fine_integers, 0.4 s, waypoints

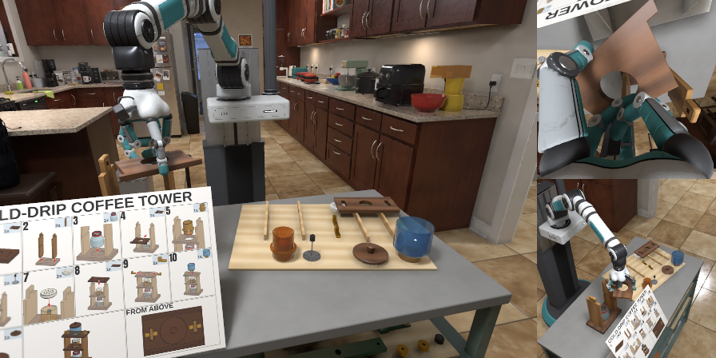R 699 -251 298, -1 1 -100, -92 -40 0, 94, tips 0 -79 147, -19 7 93, 24 34 147, -25 35 147, 10 3 128. Base. Camera 1380 -133 502, -91 19 -37, 21 98 -2
69887,-25111,29784,-26269,17196,120,9360,0,-7949,14743,-1948,679,9312,2434,3420,14698,-2519,3478,14724,1019,327,12841,0,0,0

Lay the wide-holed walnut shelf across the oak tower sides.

68953,-30897,28599,-21458,22948,55,7813,0,-6621,14986,-1985,654,9352,2267,2492,14464,-2315,2614,14509,1013,334,12858,-2,2,1
